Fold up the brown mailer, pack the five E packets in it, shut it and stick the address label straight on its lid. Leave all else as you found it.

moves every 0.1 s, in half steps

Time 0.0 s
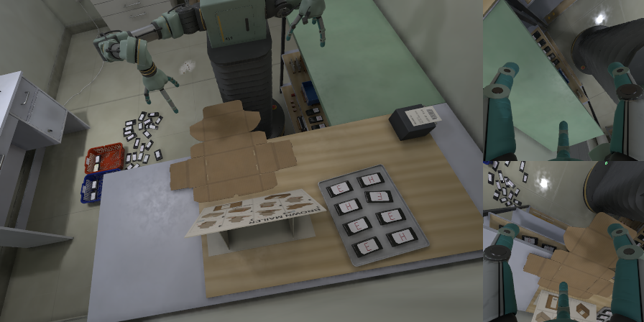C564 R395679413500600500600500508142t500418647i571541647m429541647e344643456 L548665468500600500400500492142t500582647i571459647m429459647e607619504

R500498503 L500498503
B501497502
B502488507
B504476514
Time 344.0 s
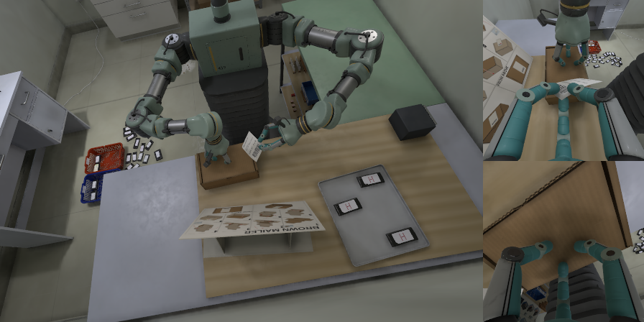C564 R450709354497600499435499576039t500472647i524514646m476513646e385662373 L495684352416554494467458584016t500516646i513492647m486492647e584642413

Rm489514504 L497498503
hold
hold
hold
R495502507 L495498504500502500500
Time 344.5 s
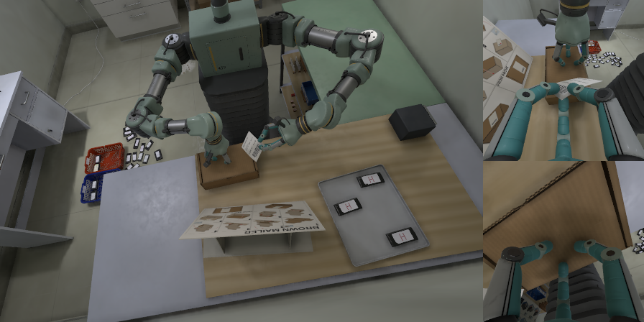C564 R450709354497600499435499576039t500472647i524514646m476513646e385662373 L495684352416554494467458584016t500516646i513492647m486492647e584642413

R495494507m489514504 L494498505498504501500
R497476505500498503500m491511503 L492498509497508503500
R501460507498494501500m493507502 L488500514495512504500
R511444507497488503500m499499500 L485500520497518505500
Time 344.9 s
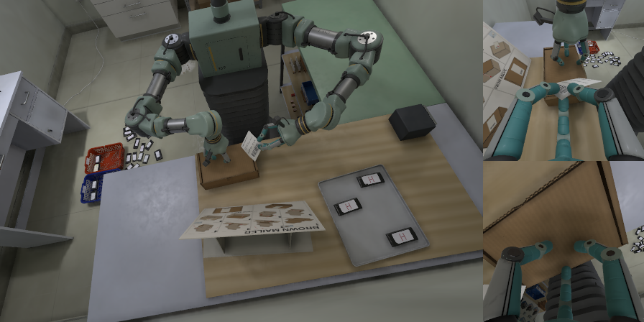C564 R450706354496600500435498576048t500472647i524514646m468525650e385659373 L494684353415552496471458586016t500516646i513492647m486492647e584643413

R520438509498480504500m506491498 L483502524495522507500m500500501
R529438510498474504500m508490497 L482502525493524508500
R533440512499470506500 L482502525492524506500
R534442514498470504500 L482502522492522506500m501500500
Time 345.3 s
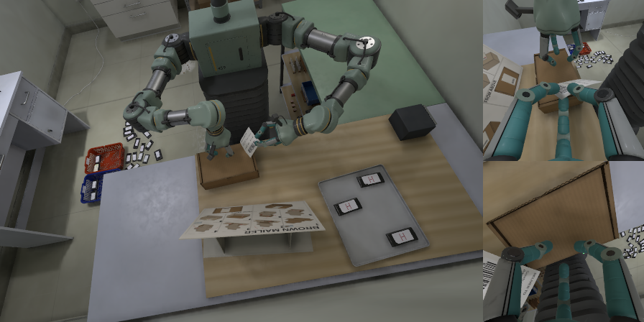C564 R454696356494600498425497566041t500472647i524514646m474516647e389650372 L491684356413549506484460590016t500516646i513492647m486492647e582646411

R533444512498472504500 L482500519494520505500
R526456510498478504500m501499500 L487500516497514505500m501500499
R518468509498484504500 L490498510e492518491
R509482505498490501500 L495498507498504501500e496516495
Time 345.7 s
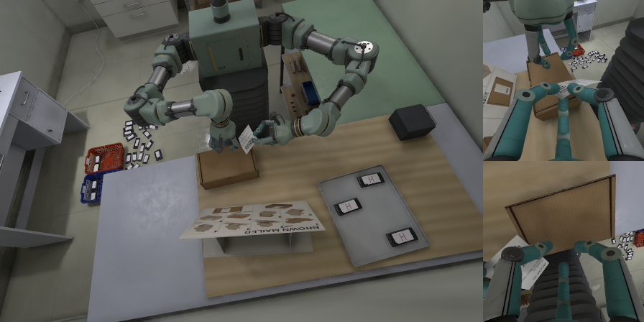C564 R459689357492600496417496555040t500472647i524514646m476514647e395642372 L489685359412547512493463593016t500516646i513492647m487492647e581649409

R504490505
hold
hold
R497498503 L497498503m499500500
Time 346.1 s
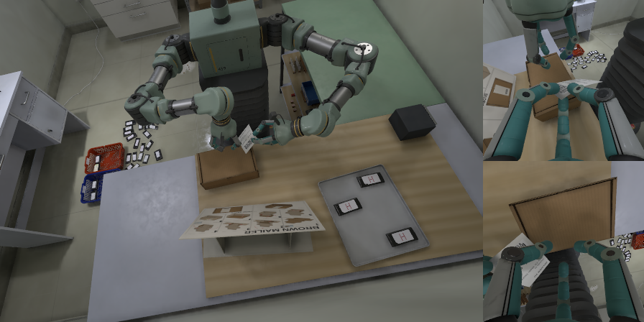C564 R460688357492600496416496554040t500472647i524514646m476514647e396642372 L489685359413547513494463593016t500516646i513492647m487492647e581650409

hold
hold
hold
R496498501
